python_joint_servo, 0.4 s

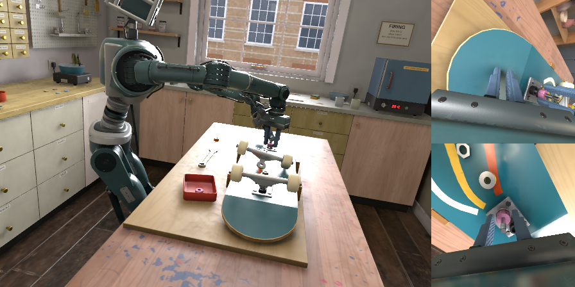R joints 97 38 -110 65 -78 79 -15, 579 -299 93, -1 0 -100, -63 77 1, 33. L joints 74 -12 -79 32 -94 43 -150, 641 -170 70, 35 -60 -72, -20 -80 57, 12. Torso joints 418. Base. Camera 48 -1445 492, 24 91 -32, 97 -22 10
right.servo_j([1.692, 0.661, -1.919, 1.128, -1.357, 1.373, -0.257])
right.gripper.move(0.033)
left.servo_j([1.297, -0.210, -1.377, 0.557, -1.635, 0.749, -2.611])
left.gripper.move(0.012)
torso.move(0.418)
base.move(0.000, 0.000, 0.000)

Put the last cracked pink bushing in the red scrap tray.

right.servo_j([1.695, 0.660, -1.918, 1.127, -1.356, 1.376, -0.258])
right.gripper.move(0.000)
left.servo_j([1.294, -0.217, -1.375, 0.543, -1.631, 0.750, -2.621])
